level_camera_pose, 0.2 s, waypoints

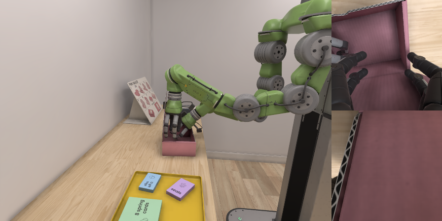R 40 397 984, -72 69 12, -13 4 -99, 36, tips 18 -27 131, 18 25 130, -18 21 130, -18 -27 130. L 34 324 825, -4 100 -3, -24 -3 -97, 74, tips 19 45 147, 18 -45 147, -18 -46 146, -18 45 146. Base. Camera 418, 0 26 96, 100 -1 0
R510599496428569512487504401036t500500500i500500500m500500500r500500500 L509581456496600497476497403074t500500500i500500500m500500500r500500500 B500500500

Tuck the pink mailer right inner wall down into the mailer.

R510598496428568511488503401039t500501500i500503500m500503500r500502500 L509581456496600498475497403074t500499499m500499500
